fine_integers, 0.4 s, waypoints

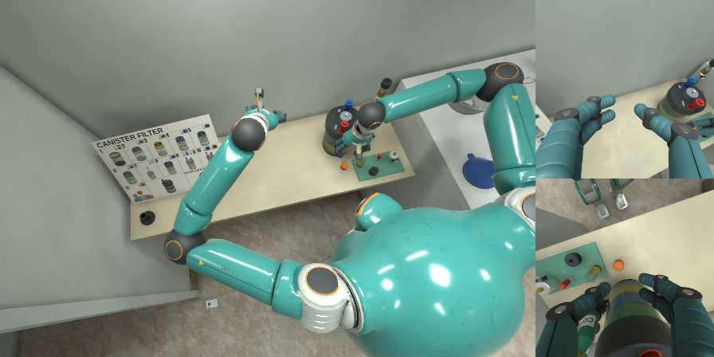R 404 -72 143, 5 3 -100, 38 93 5, 38, tips 0 -28 146, 12 27 147, -12 27 147. L 522 178 366, 65 -36 -67, -49 -87 0, 25, tips 0 22 145, 12 -20 146, -12 -20 147. Base. Camera 73 285 988, 38 -5 -93, -33 -94 -8
40384,-7221,14340,5949,30440,606,3777,0,-2782,14577,1151,2712,14662,-1152,2699,14664,52198,17837,36624,26136,-6814,11606,2495,0,2169,14536,1151,-2045,14642,-1152,-2028,14669,0,0,0

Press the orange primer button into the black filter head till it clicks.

40426,-8298,7540,-5382,30325,379,3779,0,-2792,14574,1151,2722,14656,-1151,2708,14658,52246,17837,36650,26156,-6919,11509,2452,0,2117,14559,1152,-2056,14637,-1152,-2039,14663,51,-14,1
